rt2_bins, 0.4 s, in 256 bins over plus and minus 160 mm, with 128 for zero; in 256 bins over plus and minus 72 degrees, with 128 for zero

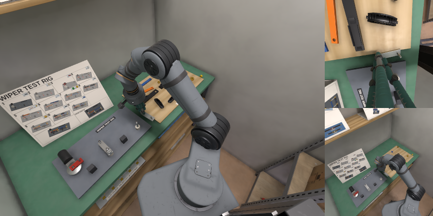R 533 75 41, 7 -15 -99, -43 -90 11, 19. Camera 10 143 732, 57 -21 -79, -35 -94 0

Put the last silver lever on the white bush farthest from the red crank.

0 126 129 143 128 129 134 255
